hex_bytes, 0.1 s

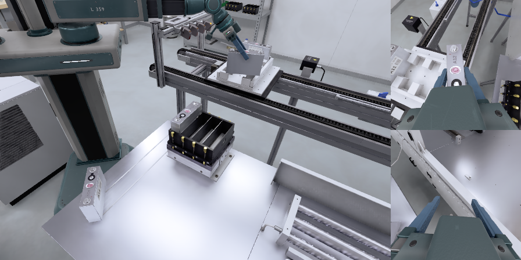R -631 364 194, 15 71 -69, -98 0 -22, 80. L 219 375 906, 65 75 -10, -14 -1 -99, 40. Camera 690, 1 67 75, 100 -2 0

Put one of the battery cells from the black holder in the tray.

8008008008008008000007F87197EB7637F68E2A03
